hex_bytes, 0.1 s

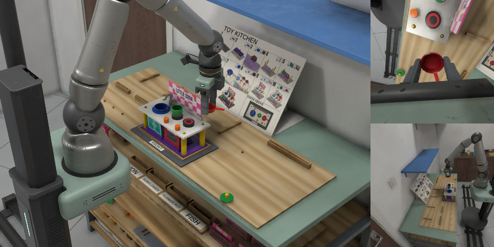R 73 889 1455, 0 100 0, 45 0 89, 46. Base. Camera 1094, 0 55 84, 100 0 0

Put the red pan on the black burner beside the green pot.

8FB7EA7B17FB8009DCAC3800800800
